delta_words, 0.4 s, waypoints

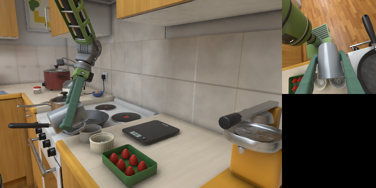R -286 260 667, -23 88 -41, -50 25 83, 96. Camera 351, 0 21 98, 100 -1 0

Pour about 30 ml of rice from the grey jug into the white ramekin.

R right 4 up 11 near 3 tipaway 10 ccw 1 tipright 14 close 9
